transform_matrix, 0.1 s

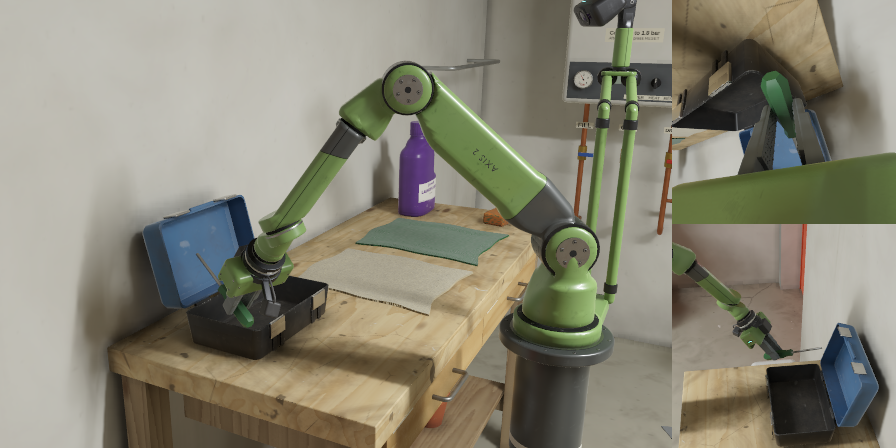R 515 127 921, 58 -24 -78, 38 93 0, 22. Camera -151 1000 1390, 45 -85 -28, -88 -47 0
matrix: -0.718 0.379 0.584 0.515 0.294 0.925 -0.240 0.127 -0.631 0.000 -0.775 0.921; gripper: 0.022

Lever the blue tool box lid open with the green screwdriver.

matrix: -0.717 0.380 0.584 0.491 0.294 0.925 -0.241 0.127 -0.632 -0.001 -0.775 0.947; gripper: 0.001
